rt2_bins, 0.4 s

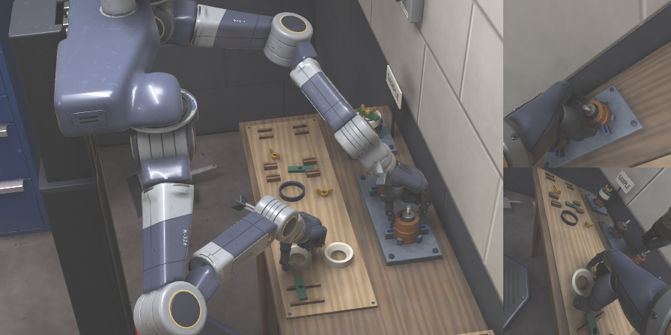R 324 -146 25, -4 4 -100, 67 74 0, 47, tips 15 4 124, 16 89 126, 6 43 74, -10 40 66, -22 39 60. L 567 -112 59, -2 -5 -100, -100 -1 2, 29, tips 13 -17 124, 14 -76 125, 7 -45 63, -10 -43 56, -22 -41 51. Base. Camera 112 -1357 1299, 8 76 -64, 99 -14 -5

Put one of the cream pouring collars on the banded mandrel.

0 128 128 124 128 128 128 156 128 134 128 128 124 128 128 128 128 128 128 128 128 128 128 114 140 149 125 127 128 157 130 134 128 129 122 128 128 129 135 128 129 134 128 129 133 128 128 128
